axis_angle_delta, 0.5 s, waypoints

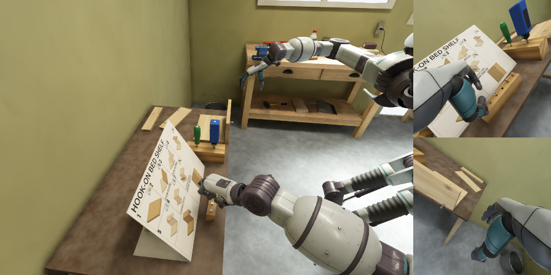R 682 -469 165, 1 0 -100, 100 0 1, 90, tips 21 3 153, 30 113 155, 6 113 154. L 848 346 89, 23 -12 -96, -86 44 -26, 9, tips 24 -38 133, 26 -79 135, 9 -54 93. Base. Camera 812 788 727, 10 -78 -62, -99 -13 1

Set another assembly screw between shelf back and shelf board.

right position: 0.0 0.0 -0.1; gripper: 9.1; thumb: 0.0 0.0 0.0; index: 0.0 0.0 0.0; middle: 0.0 0.0 0.0
left position: -0.2 0.1 -4.0; rotation: -0.56 -0.82 0.11 0.4; gripper: 0.9; thumb: 0.0 0.0 0.0; index: 0.0 0.1 0.0; middle: 0.0 0.0 0.0
base: 0.0 0.0 0.0
